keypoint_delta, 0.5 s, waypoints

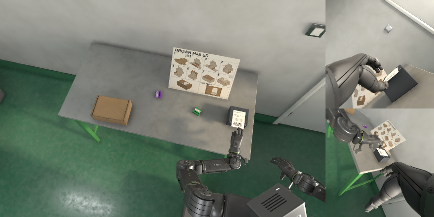R 585 1308 222, -4 100 8, -34 -9 93, 81, tips 12 -11 103, 17 88 105, 3 89 105, -10 90 102, -23 87 86. L 419 1355 445, 19 60 78, -18 80 -57, 33, tips 13 -17 104, 20 -63 105, 5 -63 105, -8 -34 55, -18 -33 50. Base. Camera 2237, -2 91 41, 100 3 0

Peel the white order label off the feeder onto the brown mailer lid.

R500500500t500501500i500503499m500500500r500500500l500502500 L507530521507491510504479509t500502500i500499500m500499500r500500501l500500501 B500500500
